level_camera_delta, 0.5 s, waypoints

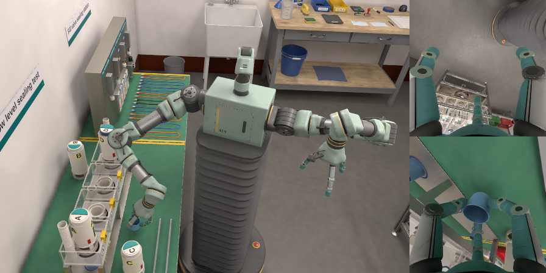R -256 1378 1063, -43 90 2, 40 22 -89, 45, tips 0 -30 147, 25 15 146, -28 17 146. L 472 921 937, 0 100 0, -82 0 57, 142, tips 0 82 147, 71 -41 147, -71 -41 147. Base. Camera 1447, 3 63 78, 100 -5 0

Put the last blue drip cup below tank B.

R458518488500495502486t500506498i497499499m507494498 L500500501500499500500 B500500500
